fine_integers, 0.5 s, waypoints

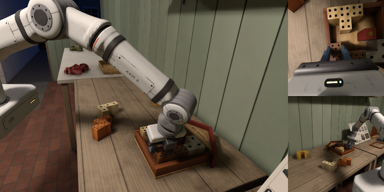R 688 -159 67, -11 41 -91, 97 26 0, 34. Camera 582 -619 459, 10 91 -40, 99 -10 4
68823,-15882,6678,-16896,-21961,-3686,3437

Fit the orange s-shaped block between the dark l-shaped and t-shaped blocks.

68844,-15789,7902,-17102,-21881,-3684,4937
